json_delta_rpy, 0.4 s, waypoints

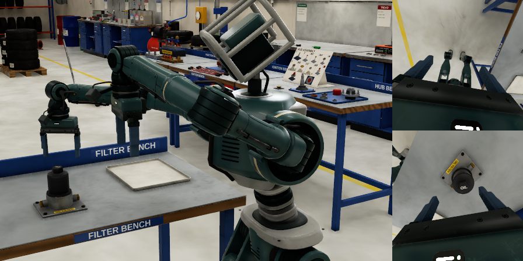R 500 -449 192, -1 -1 -100, 89 -45 0, 96. L 411 72 345, 0 0 -100, 0 -100 0, 110. Base. Camera 729 1310 701, -36 -90 -25, -93 37 -1

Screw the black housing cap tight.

{"right": {"position": {"x": -45.8, "y": 21.1, "z": 20.2}, "rotation": {"roll": 0.3, "pitch": 0.1, "yaw": 5.3}}, "left": {"position": {"x": -0.2, "y": -0.2, "z": 0.1}}, "base": {"forward": -0.1, "left": 0.0, "turn_left": 0.0}}
